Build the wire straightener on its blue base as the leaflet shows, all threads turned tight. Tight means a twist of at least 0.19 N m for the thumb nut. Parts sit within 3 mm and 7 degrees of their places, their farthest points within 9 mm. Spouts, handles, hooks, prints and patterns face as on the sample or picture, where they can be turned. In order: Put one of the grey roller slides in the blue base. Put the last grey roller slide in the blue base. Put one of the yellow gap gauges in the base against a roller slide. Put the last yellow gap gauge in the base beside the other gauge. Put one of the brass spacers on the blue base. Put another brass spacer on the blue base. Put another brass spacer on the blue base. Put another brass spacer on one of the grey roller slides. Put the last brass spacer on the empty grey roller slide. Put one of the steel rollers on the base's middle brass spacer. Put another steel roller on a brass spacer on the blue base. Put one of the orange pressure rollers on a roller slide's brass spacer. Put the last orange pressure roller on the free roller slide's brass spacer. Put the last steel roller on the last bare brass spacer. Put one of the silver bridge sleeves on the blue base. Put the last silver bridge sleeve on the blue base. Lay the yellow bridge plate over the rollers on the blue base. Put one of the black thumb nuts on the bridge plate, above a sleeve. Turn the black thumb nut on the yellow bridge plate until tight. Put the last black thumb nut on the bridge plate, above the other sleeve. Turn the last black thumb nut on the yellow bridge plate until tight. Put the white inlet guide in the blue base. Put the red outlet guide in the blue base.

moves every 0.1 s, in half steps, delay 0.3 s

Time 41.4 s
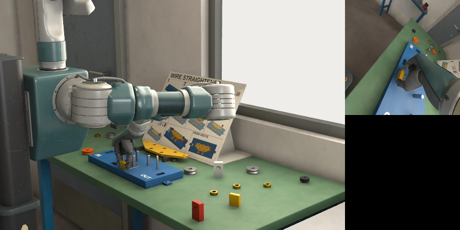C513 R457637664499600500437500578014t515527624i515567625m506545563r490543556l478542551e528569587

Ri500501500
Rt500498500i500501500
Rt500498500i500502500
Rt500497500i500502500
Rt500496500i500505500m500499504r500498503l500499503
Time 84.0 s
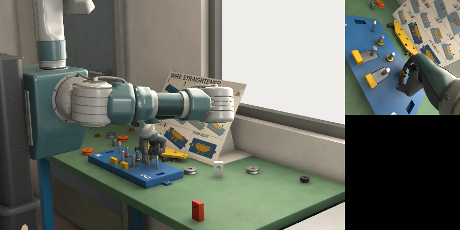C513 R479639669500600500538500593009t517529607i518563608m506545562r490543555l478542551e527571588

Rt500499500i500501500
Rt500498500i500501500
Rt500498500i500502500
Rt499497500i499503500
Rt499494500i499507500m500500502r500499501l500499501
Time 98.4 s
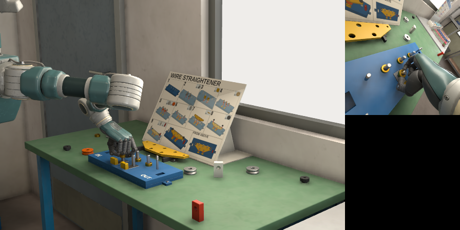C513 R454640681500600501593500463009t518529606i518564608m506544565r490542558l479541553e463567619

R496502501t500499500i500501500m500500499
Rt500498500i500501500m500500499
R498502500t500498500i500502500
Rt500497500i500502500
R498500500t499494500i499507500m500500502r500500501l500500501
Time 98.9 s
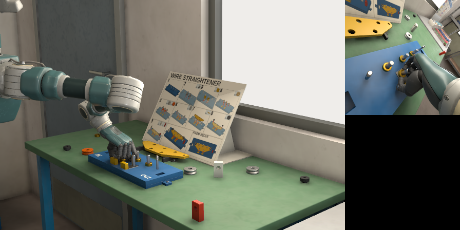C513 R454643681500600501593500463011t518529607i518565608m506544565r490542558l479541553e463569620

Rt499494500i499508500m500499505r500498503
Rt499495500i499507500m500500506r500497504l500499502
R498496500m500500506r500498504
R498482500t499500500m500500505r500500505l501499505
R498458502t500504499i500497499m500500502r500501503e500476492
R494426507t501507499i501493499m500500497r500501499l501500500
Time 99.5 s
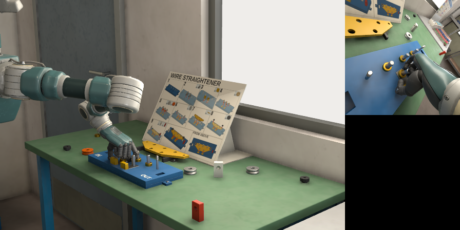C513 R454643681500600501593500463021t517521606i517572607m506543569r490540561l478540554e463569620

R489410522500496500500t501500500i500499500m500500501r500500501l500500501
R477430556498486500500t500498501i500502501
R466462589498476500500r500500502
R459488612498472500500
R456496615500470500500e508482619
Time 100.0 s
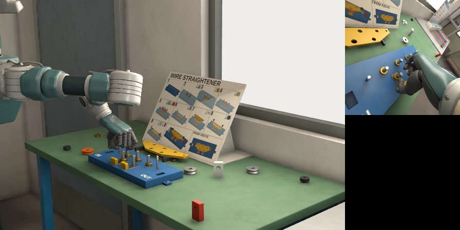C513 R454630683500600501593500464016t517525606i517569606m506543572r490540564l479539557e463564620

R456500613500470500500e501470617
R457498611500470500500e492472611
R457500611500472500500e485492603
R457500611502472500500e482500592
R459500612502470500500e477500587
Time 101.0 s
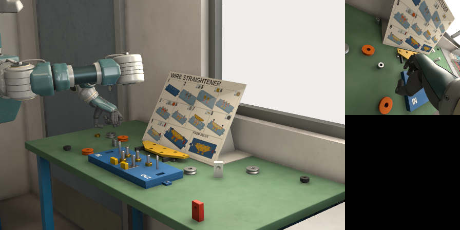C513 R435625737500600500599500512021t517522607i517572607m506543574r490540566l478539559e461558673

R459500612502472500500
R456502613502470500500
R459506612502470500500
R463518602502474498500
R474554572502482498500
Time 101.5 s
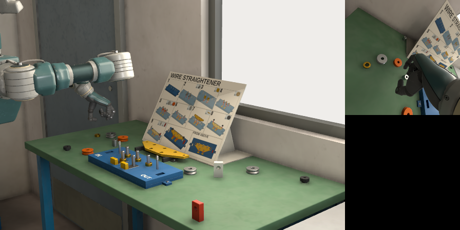C513 R425625766500600499593500536021t517522607i517572607m506543574r490540566l478539559e451559693

R483586539500490500500
R493590513
R498570502502498500500e489540506
R501540496e496520501
R501518496e498508502
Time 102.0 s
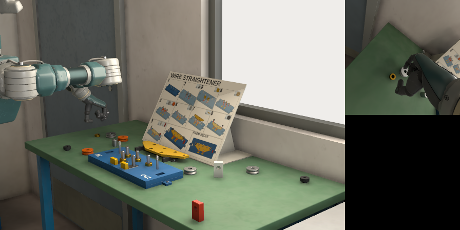C513 R417635788500600499584500554021t517522607i517572607m506543574r490540566l478539559e439567705

hold
hold
R498498500
hold
hold
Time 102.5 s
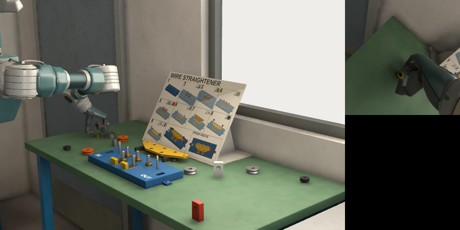C513 R418645788500600500584500554021t517522607i517572607m506543574r490540566l478539559e438572706

R500510498
R500520498t500503499i500497500
R500524498t501505499i500495500
R498518500
Rt500503500i500495500
R498502500i500495500
Rt500501501i500496501
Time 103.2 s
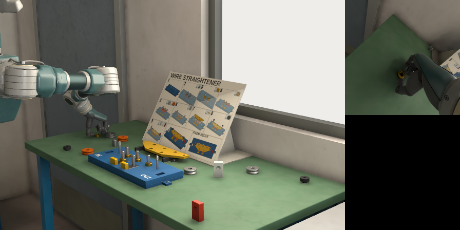C513 R418648788500600500584500554017t517524606i517570607m506543574r490540566l478539559e438574706

Rt500502500i500496500
Rt500499500i500499500
Rt500502499i500497499m500500498r500500499l500500499
Rt501505498i501495498m500500497r500500497l501500497
Rt501506498i501494498m500500497
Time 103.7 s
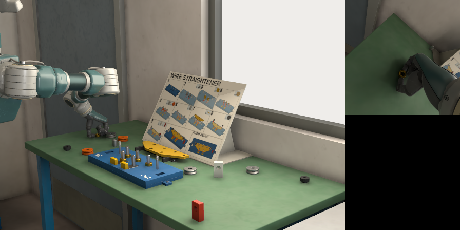C513 R418649788500600500584500554011t517527607i518564608m506543574r490540566l478539559e438575706

Rt500506498i501493498m500500497r500500497l501501497
R498492500t500506498m500500497r500500497
R498476498m500500497r500500497l500500498
R503452488500504500500i501492496m500500497r500500497l500500498
R511428468500508500500e526452483
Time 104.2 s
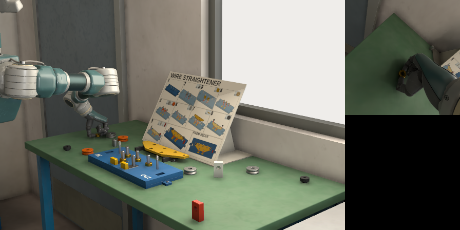C513 R418649788500600500584500554009t518529606i518563607m506543571r490540563l479539556e438575706

R523424442500514500500m500500497r500501497l500501498e543448464
R533442415500520498500
R539468396500524500500m500500497l500501498
R541482390498524500500m500501498r500501499
R543486389498526500500e551486427
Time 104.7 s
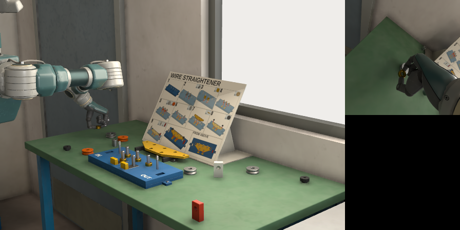C513 R420637782500600500587500550009t517529607i518563608m506543566r490540559l479540553e443567702

R541488390498526500500e545484428
R541488388498526500500m500501499r499501499l500501500
R543488389498526500500
R543490389498526500500
R543490391498526500500e533494409
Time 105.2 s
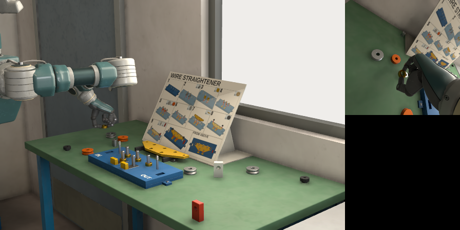C513 R430631758500600501595500533009t517529607i518563608m506544563r490541557l478541551e456563684

R541492390498526500500e527492406
R541492390500526500500
R541494390500526500500
R543494391498526500500
R541494390498526500500
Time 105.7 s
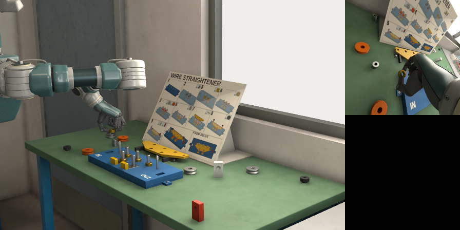C513 R441629728500600500600500509010t517529607i518563608m506545563r490542556l478542551e465561661

R541496390498526500500
R541496390498526500500
R541498390498526500500
R540500392498524500500
R540502394500524498500e457496380
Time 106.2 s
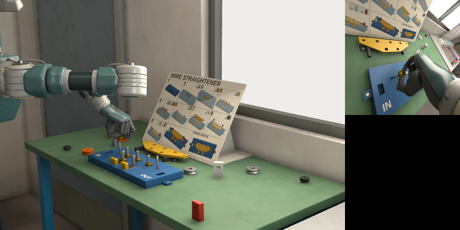C513 R451627702500600500599500489010t517529607i518563608m506545563r490542556l478542551e466562632

R532508411500520498500
R522516439500514500500
R509520469498508500500
R504516491
hold
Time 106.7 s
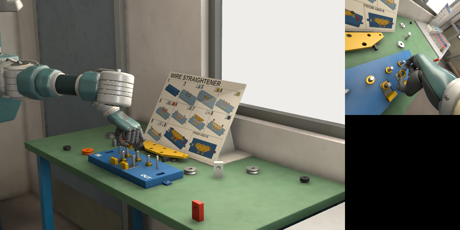C513 R463628673500600501594500466010t517529607i518563608m506545563r490542556l478542551e457562603

R498500502
R496498499
hold
hold
hold
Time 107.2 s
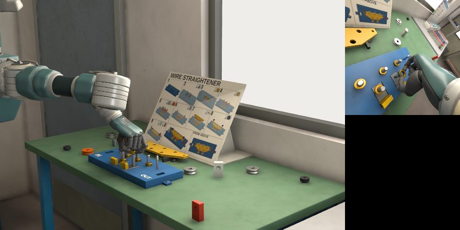C513 R464631669500600500593500463010t517529607i518563608m506545563r490542556l478542551e455563600

R498502498
R499506496
R497510495
R496514499
R496524501
R498534502
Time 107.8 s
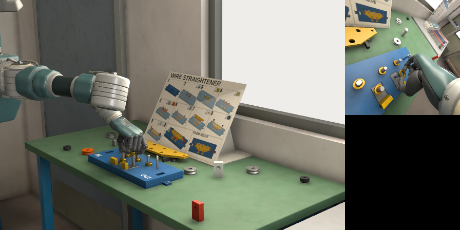C513 R464632668500600500593500463010t517529607i518563608m506545563r490542556l478542551e455563600

R498538500
R496536499502500498500
R496526499
R498514500t500504498i501494497r500501499
R498506500t500501499i500498499r500501500
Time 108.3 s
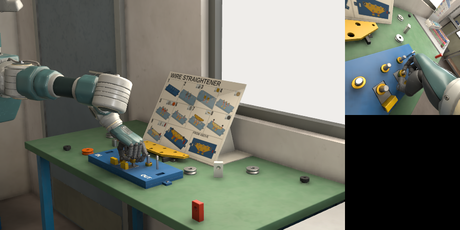C513 R464639668500600500593500463010t517529607i518563608m506545563r490542556l478542551e456565601

Rt500499500i500501500r500499500
Rt500498500i500501500r500499500
Rt500498500i500502500
Rt500497500i500503500
Rt499494502i499507501m500499502r500500501l500499501
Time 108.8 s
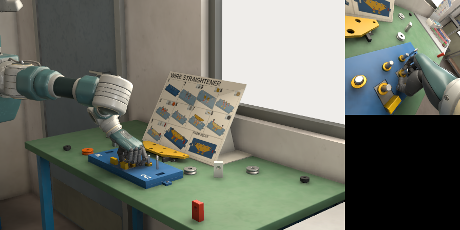C513 R464643668501600501593499463011t517529606i518564608m506545563r490542556l478542551e456566602

Rt499493500i499508500m500499506r500498503l500500503
Rt499494500i499507500r500499506l500499504
R498498500t499495500m500499508l501498506
R498486500i499503501m500500507r500500506
R496470501t500501500i500499500l501499504
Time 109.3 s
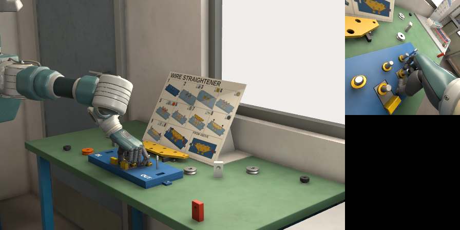C513 R464643668501600501593499463019t517523607i517570608m506544565r490541558l478541552e456566602

R496446501t501506499i501495499m500501500r500500501l501500501
R498434500t501503500i501497500m500500501r500500501l500500501
R498444500t500501500i500498500m500499500
R498464500t500498500i500501500
R498482502t500499500i500501500
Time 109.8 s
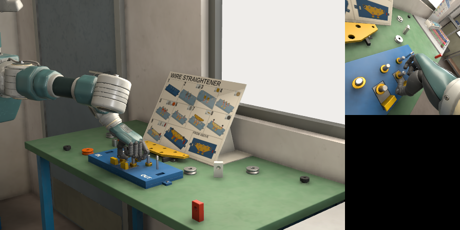C513 R464635668501600501593500463020t517522606i517571607m506544573r490540565l479540559e455565600

Rt500501500
Rt500501500m500500501
R496500499
hold
Rt500499502i499502504
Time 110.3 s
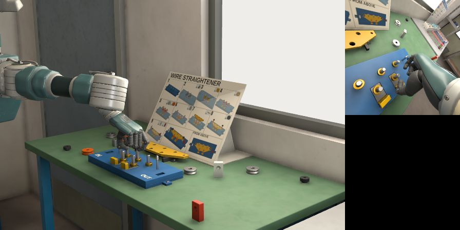C513 R464629668501600501593500463020t517523606i517571607m506543574r490540566l478539559e454563598

Rt501493511i498510513
Rt502483517i498523517
Rt497471514i499528511
Rt499475506i500518503
hold
Rt499493498i500503499
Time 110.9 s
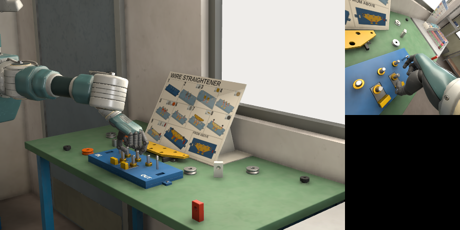C513 R464629668501600501593500463034t518515618i515584622m506543575r490540566l478539559e454563598

hold
hold
Rt500499500
R500496500t500508501i500497501
R508486500t500514502i500491502
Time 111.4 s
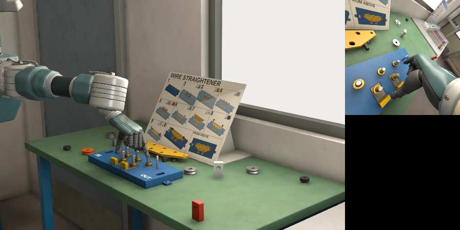C513 R464629668501600501593500463070t515489623i515604624m506543575r490540566l478539559e454563598

R522476501t500515501i500489501
R555478500500498500500t500512500i500488500
R586488499498496502500t500511500i500489500
R609498498498494502500t500506500i500489500
R615504497500494500500t500504500i500495500
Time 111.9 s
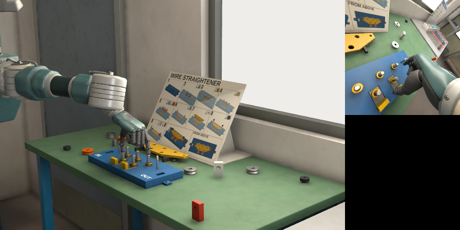C513 R466627668501600501593500463054t515500625i515596626m506543575r490540566l478539559e453563597

R615510497500494498500t500501500i501500500
R615514497500494498500t500506500i501497500m500500499r500500499l501500499
R611526500500494498500t500501500i500498500r500500501l501500500
R598540499500494500500t500502500i500496500r500501500
R562552499t500498500i499500500r500500501
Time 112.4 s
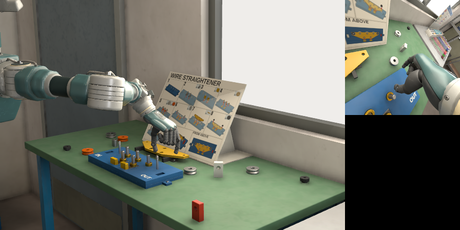C513 R493626667499600500594500467038t515511624i515584625m506543575r490540566l478539559e452562596

R525554499m500500501
R502540500i500501500
R496518499
R496504499
hold
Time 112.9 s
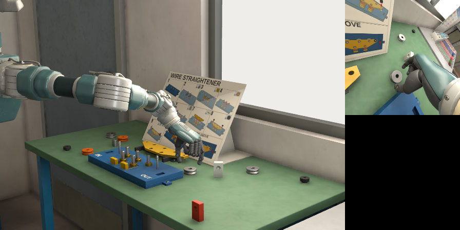C513 R513638667499600499596501470035t515512625i515582625m506543574r490540566l479539559e456564601

R498500502
hold
hold
hold
R498510500
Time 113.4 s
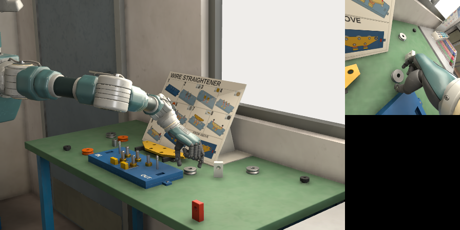C513 R513639667499600500596500470036t515512625i515582625m506543575r490540566l479539559e456564602

R500522498t500503500i500497500
R500526498t500505500i500495500
R498518500i500495500
R496510499t500504500i500495500
Rt500504500i500495500
Rt500504500i500495500
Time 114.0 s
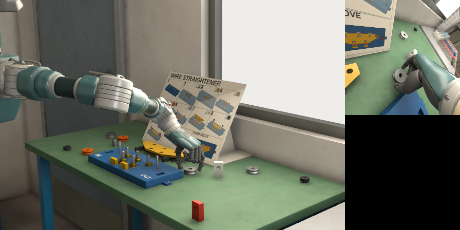C513 R513643667499600500596501471032t515514625i515579625m506543575r490540566l479539559e456565603

Rt500504500i500500499
Rt500504499i500495499m500500499r500500499
Rt500511498i501488498m500500497r500500497l500500498
Rt501517496i502481496
Rt501518496i502481496m500500497r500500497l500500497
Rt501519496i502480496m500500497r500500497
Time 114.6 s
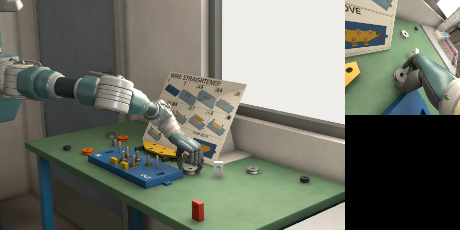C513 R513644667499600500596500470025t515519624i515575625m506543574r490540566l479539559e456566603

R498490502t501518496m500500497r500500497l501501498
R498478502t501515497i502483497m500500497r500500497l501501498
R491456502t500510498i502489498m500500497r500500497l500501498
R476432505500502498500t500508499i502491499m500500497l500500498
R454422514t500509498m500500497r500501497l500500498
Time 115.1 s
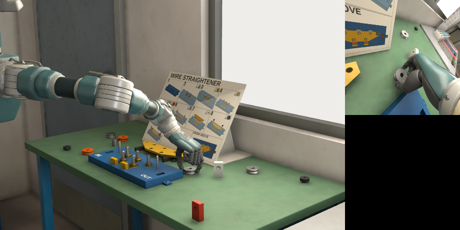C513 R513644667499600499596500470024t515520624i514573625m507543569r490540561l479540556e456566603

R429434525500504500500t500512498i501488498m500500497l500501498
R410454529t500514498i501486497m500501498
R400472533500504500500t501515497i502484496r500501499l500501499
R397482532500506500500t501517497i502482496m500501499
R396488534t502519496i502481495m500501499r500502499l500500499e516496528
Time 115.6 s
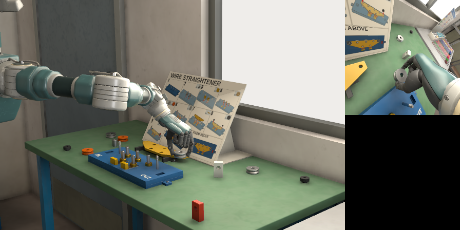C513 R503629670500600500595500468024t515519624i515574626m507543564r490541557l478541552e455563600

R398492535500506502500
R400496533
R414500528500504500500r499501500
R436504521
R461504512500502502500
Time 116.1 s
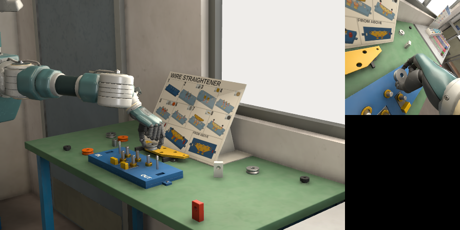C513 R481625678500600500594500465025t515519624i515573625m506545563r490543556l478542551e458563605

R483504504500502502500
R494502501
hold
hold
hold
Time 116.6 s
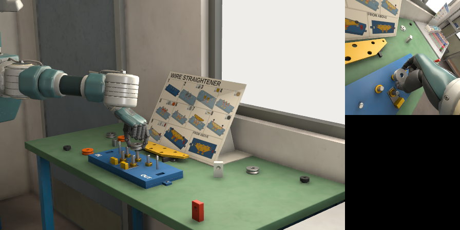C513 R467626683500600500593500463025t515519624i515573625m506545563r490543556l478542551e461564613

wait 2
R498500500
R500504498
R500504498500498498500
R500504498
R498506500
R498510500
R496516501
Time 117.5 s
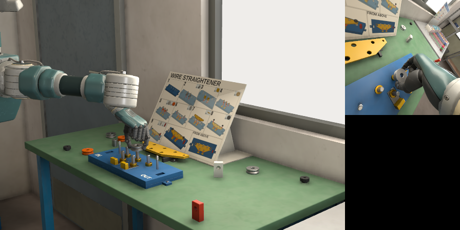C513 R468627682500600500593500463025t515519624i515573625m506545563r490543556l478542551e461565612

R496522501
R496526499t500520496
R498524500
R498518500
R498510500t500515497i502486497
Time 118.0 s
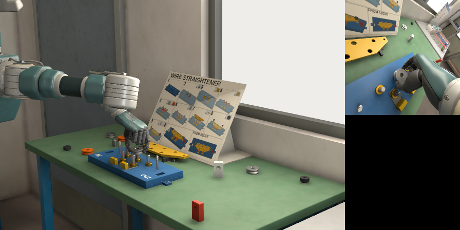C513 R468631682500600500593500463025t516519624i515573625m506545563r490543556l478542551e461566613

R496504499t501505499i501495499
R496502501t501500500i500501500
Rt501499500i500501500
Rt500498500i500501500
R498500500t500497500i500502500
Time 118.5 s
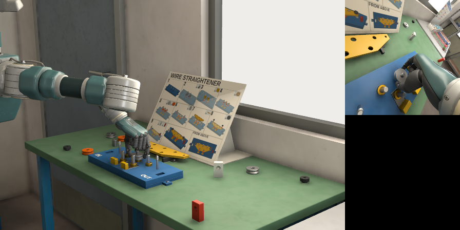C513 R468635682501600500593500463025t515519624i515573625m506545563r490543556l478542551e461567613

Rt500494500i500505500m500499502r500499501l500499501
Rt500496500i500506500m500499505r500500503
Ri500504500m500498507r500499504l501498505
Rm500499507r501497505l501499504
R498486500t500499500i500501500m500500506r500498506e500486500
R500470500l500500502e497486493
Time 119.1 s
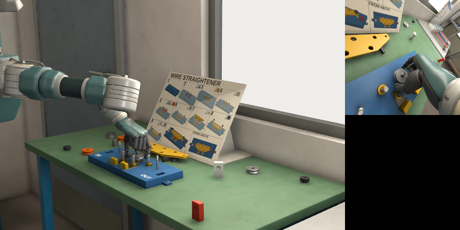C513 R468636682500600500593500463034t515513624i515580625m506544565r490543557l478541552e461567613

R517446498500498500500r500500502e493482478
R541430493498496500500m500500501r500500502l500500502e488480462
R570432489500492500500e483478455
R589446485500488500500l501500502
R602466482500486500500
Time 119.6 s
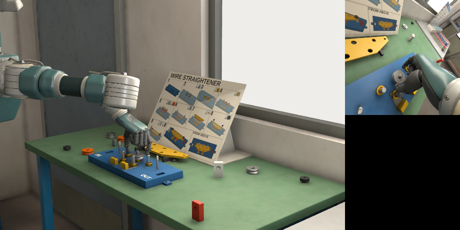C513 R469630682500600500593500464036t515512624i515582625m506543573r490540564l478540557e461565612

R608480483500486500500
R610490483500486498500l500500501
R611496482500486498500
R609498481500486498500
R611500482500486498500
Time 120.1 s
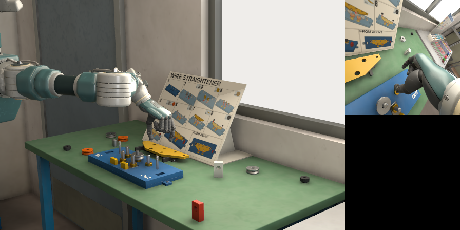C513 R491619678499600500596501473036t515512624i515582625m506543574r490540566l479539559e456562603

R610500483500486498500
R610500483500486498500e513496523
R608500483500486498500e516496530
R610500483500486498500e520498539
R608506483500486500500e522504550
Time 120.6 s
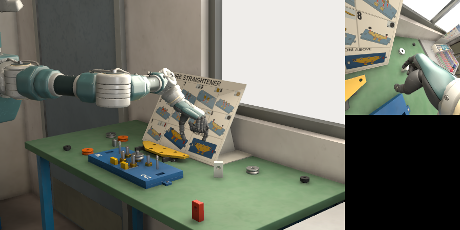C513 R520618673500600500599500485036t515512624i515582625m506543574r490540566l478539560e456562603

R610508485500486498500e525508563
R603516486500488498500e525508573
R595524486500488498500e526518588
R576542488500490498500
R553572493500494498500
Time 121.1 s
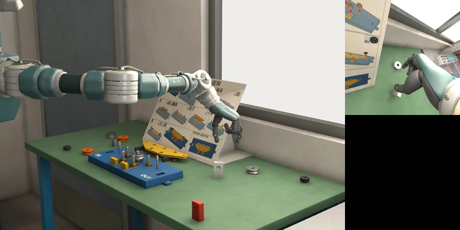C513 R548619668499600500600501497036t515512624i515582625m506543574r490540566l478539560e461562613

R527584498498496498500
R508576500
R496550501
R494526501
R494508501
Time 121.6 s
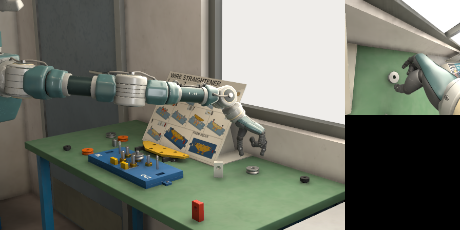C513 R567632665499600500600501505036t515512624i515582625m506543574r490540566l478539560e466569633

hold
hold
hold
hold
hold
